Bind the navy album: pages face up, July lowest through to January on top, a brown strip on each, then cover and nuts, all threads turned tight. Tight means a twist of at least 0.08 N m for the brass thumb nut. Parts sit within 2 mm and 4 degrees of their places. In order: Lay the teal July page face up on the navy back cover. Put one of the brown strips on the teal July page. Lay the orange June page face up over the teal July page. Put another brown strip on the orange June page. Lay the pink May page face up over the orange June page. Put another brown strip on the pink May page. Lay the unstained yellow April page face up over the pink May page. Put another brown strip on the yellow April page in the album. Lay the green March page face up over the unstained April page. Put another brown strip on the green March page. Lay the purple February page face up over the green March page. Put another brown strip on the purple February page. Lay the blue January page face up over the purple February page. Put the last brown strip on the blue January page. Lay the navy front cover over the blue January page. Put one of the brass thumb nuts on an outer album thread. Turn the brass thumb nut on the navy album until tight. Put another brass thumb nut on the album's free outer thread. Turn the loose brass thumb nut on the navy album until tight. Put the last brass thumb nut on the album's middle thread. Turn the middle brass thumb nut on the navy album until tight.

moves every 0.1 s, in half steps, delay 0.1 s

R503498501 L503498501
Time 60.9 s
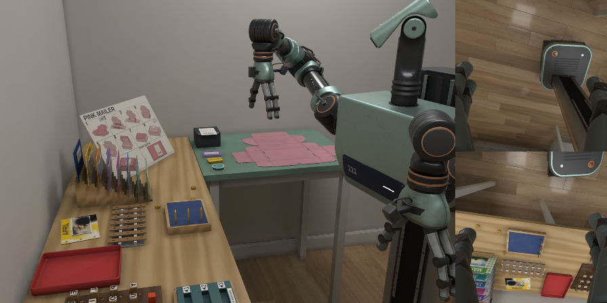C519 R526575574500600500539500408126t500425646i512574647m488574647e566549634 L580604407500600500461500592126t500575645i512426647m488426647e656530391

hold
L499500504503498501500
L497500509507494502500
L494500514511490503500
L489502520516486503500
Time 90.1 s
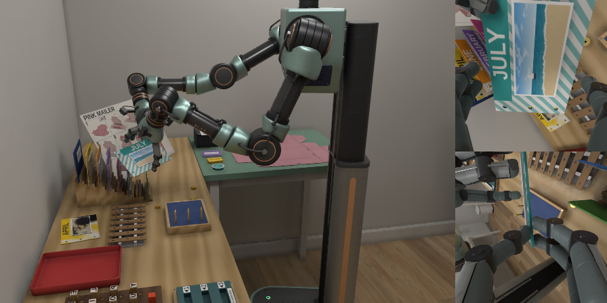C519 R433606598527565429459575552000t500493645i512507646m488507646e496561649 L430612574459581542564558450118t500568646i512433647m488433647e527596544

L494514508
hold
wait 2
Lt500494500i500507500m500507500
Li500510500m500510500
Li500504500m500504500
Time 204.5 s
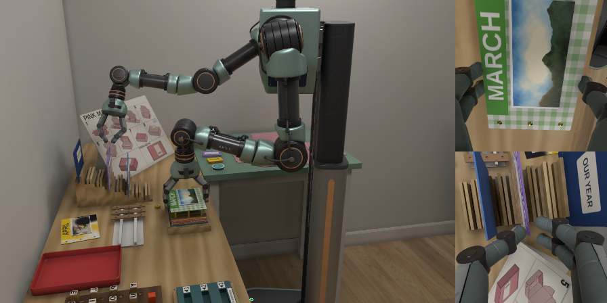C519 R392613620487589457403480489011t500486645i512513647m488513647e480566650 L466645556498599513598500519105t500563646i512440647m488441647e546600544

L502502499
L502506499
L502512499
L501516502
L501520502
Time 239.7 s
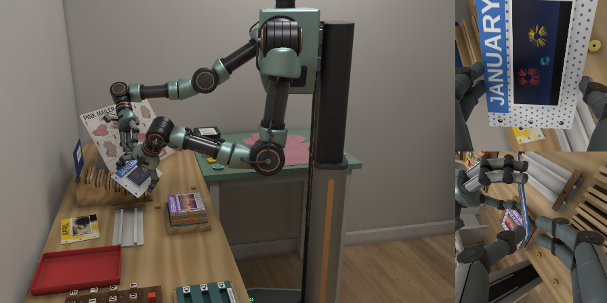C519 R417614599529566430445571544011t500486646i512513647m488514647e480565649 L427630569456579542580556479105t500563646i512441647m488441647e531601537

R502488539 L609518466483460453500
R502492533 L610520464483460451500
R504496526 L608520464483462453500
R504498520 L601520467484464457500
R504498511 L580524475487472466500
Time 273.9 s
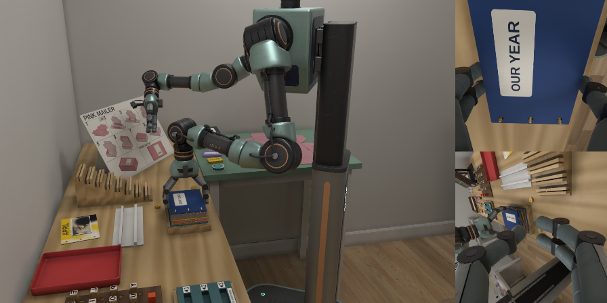C519 R425610645506563422496578563010t500486646i512513646m488513646e499565673 L466646556501600499598500519105t500563646i512441647m488441647e537595521

Lt500498500i500502500m500502500
Lt500501500i500499500m500499500
Lt500502500i500498500m500498500
Lt500503500i500497500m500496500
Lt500504500i500496500m500495500
Li500495500m500495500
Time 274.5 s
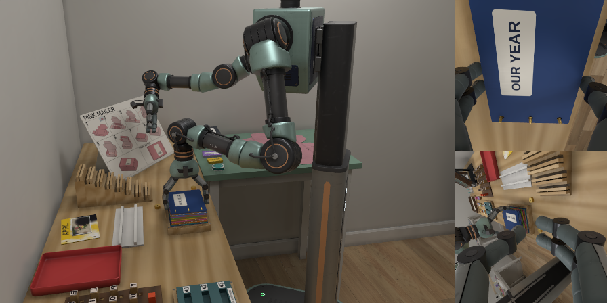C519 R425610645506563422496578563010t500486646i512513646m488513646e499565673 L466646556501600499598500519111t500566645i512438647m488438647e537595521

Lt500501500
Lm500498500
Li500499500
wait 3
L494482500500498500500t500491500i500509500m500509500
L484466501500496500500t500487500i500512500m500512500
L456460505502488499500t500490500i500512500m500512500
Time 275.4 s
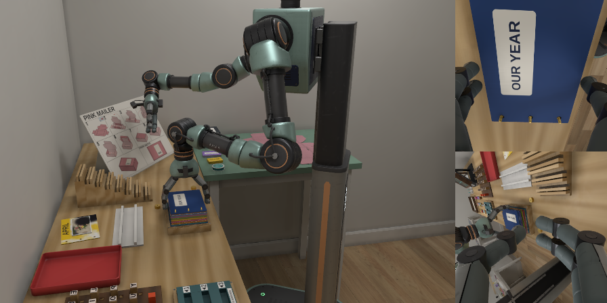C519 R425610645506563422496578563010t500486646i512513646m488513646e499565673 L466645556501600499598500519115t500567645i512435647m488435647e536595521

L429462507502482499500t500505500i500512500m500512500
L409460510501476502500t500509500i500512500m500512500
L407460510501476502500i500512500m500512500
L413460508501476502500i500512500m500512500
L425464507500478500500i500512500m500512500
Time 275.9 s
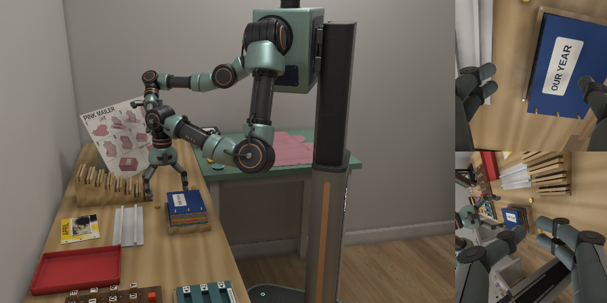C519 R425610645506563422496578563010t500486646i512513646m488513646e499565673 L447635558500600500594500535095t500566646i512454646m488454647e517596523

L445474506500484500500i500512500m500512500
L464482505501490502500i500512500m500512500
L482490502i500512500m500512500
L496494499500498500500t500494501i500501500m500501500
Lt500483500i500502499m500502499
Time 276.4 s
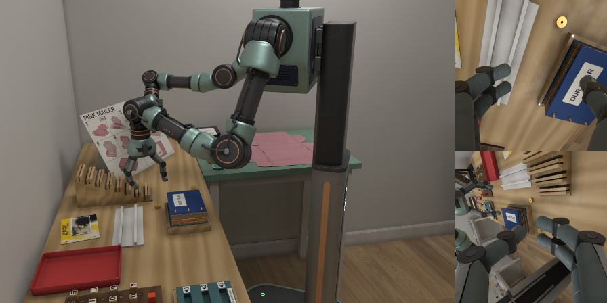C519 R425610645506563422496578563010t500486646i512513646m488513646e499565673 L434630559500600500589499546079t500567645i512471647m488471647e503594528

Lt500487500i500503500m500504500
Lt500483499m500505500
Lt500484500i500504501
L503500501t500486500i500504500m500503500
L503500503t500488500
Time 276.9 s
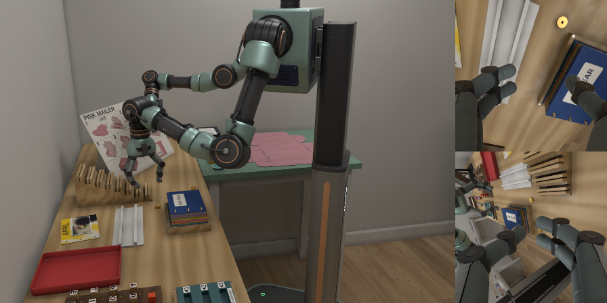C519 R425610645507563422496578563010t500486646i512513646m488513646e499565673 L434629559501600500588499547054t500546645i512475647m488476647e503594528

Lt500488500m500502500
Lt500488500
Lt500488500
Lt500498499i500503499m500503499
Lt500497500i500501500m500500501
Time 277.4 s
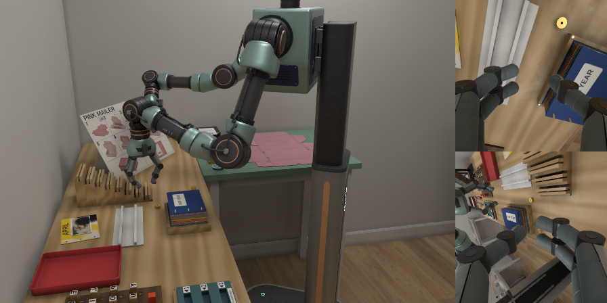C519 R425610645506563422496578563010t500486646i512513646m488513646e499565673 L434630559501600500589499546033t500528646i512478646m488478646e503594529

Lt500498500i500501500m500501500 B498497501
Lt500493499i500503500m500503500 B492488502
Lt500499500i500499500m500500499 B483476504
Lt500499500m500499500 B475464506
B469455508
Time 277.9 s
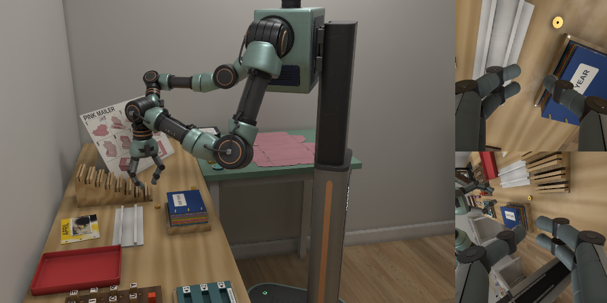C519 R428611646507563423496578563010t500486646i512513646m488513646e504565676 L437631561501600501588498547025t500522645i512480646m488480646e508594532

B465449508
B465449508
B468454508
B474462507
B481473505
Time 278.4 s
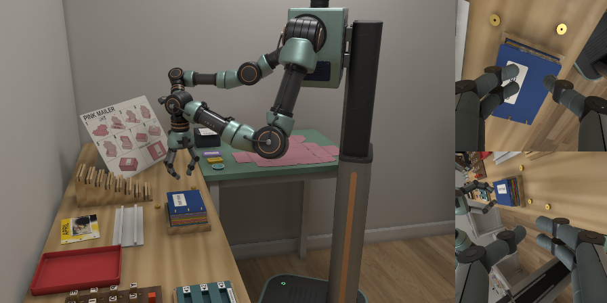C519 R453610662509563422493578562010t500486646i512513646m488513646e525565693 L465629577500600500587500550027t500523645i512478646m488479646e534594548

B490485503
hold
B501499500
B502499500
B502496501
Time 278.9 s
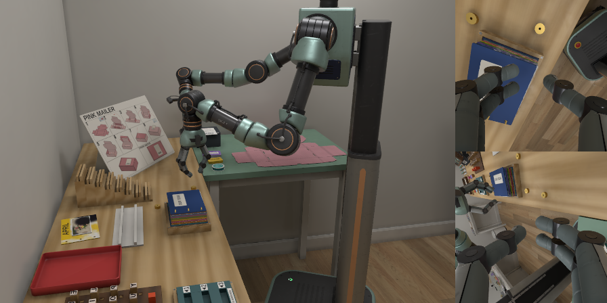C519 R459610666510563423493578562010t500486646i512513646m488513646e532564698 L471630581501600500586499550027t500523645i512478646m488479646e542594554

B502494502
B502493502
B503492502
B504492503
B505491503
